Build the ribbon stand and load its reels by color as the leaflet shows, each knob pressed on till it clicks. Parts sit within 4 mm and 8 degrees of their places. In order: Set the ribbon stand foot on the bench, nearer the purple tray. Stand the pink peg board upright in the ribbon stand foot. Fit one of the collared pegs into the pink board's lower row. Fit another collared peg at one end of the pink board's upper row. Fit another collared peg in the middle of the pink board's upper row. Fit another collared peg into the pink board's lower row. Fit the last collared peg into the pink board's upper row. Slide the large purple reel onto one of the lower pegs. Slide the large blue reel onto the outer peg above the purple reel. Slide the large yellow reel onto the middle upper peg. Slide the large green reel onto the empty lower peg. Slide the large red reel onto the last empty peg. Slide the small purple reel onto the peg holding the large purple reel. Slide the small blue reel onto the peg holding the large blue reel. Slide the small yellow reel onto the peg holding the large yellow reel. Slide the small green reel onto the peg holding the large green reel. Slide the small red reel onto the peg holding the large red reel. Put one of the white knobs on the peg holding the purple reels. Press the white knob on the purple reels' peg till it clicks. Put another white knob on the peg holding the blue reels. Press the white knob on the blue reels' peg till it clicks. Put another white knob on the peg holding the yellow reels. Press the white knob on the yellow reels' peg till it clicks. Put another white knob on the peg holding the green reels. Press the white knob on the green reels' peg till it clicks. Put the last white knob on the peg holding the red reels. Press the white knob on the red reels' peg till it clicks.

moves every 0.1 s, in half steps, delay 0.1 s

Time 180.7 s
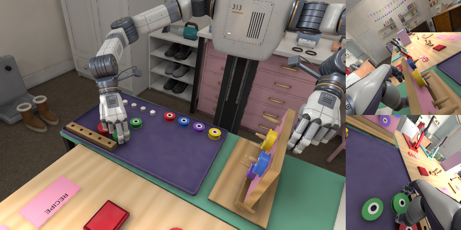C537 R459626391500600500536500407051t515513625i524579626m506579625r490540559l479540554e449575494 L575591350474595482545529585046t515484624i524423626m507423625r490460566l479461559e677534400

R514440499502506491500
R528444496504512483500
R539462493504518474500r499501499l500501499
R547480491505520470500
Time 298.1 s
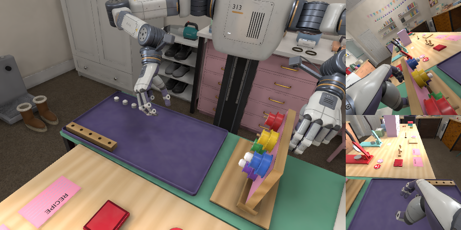C537 R490602398548584476432519429040t515519625i524574625m507574625r490540566l479539560e443557500 L575591350474595482545529585046t515484624i523423625m507423625r490460566l479461559e678533400

R441512590517494537500
R442512587517494537500 Li501499501
R441514590519496537500
R444516585518496535500
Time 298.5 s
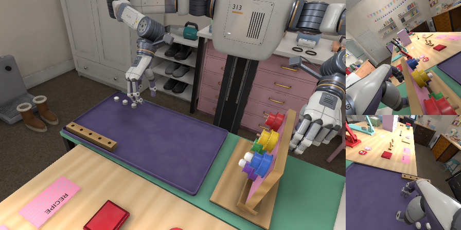C537 R477605416525596487430509429040t515519625i524574625m507574625r490540566l479539560e441553514 L575591350474595482545529585046t515484624i523423625m507423625r490460566l479461559e678534400

R449528580515496531500 Li501500500
R458538565512496526500
R473544541508498517500
R488538517 Li501501499
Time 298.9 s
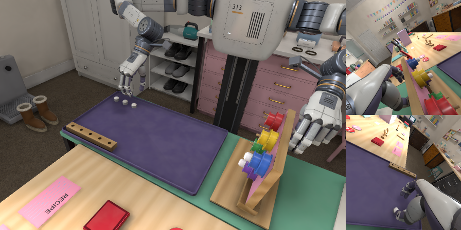C537 R466610433504600498431501428040t515519625i524574625m507574625r490540566l479539560e442552526 L575591350474595482545529585046t515484624i524422626m507423625r490460566l479461559e678534400

R497524503503500503500
hold
R502500500500500500500
Li499500500
